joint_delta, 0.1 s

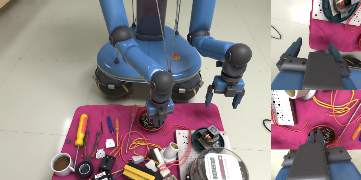R joints -33 24 75 0 -99 15, 502 56 39, 0 0 -100, 30 -95 0, 10. L joints 13 2 116 0 -113 -13, 437 300 100, 9 2 -100, 0 -100 -2, 94. Torso joints 122. Camera 988 13 732, -69 -6 -72, -9 100 0

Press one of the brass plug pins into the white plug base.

R498494507500499502500
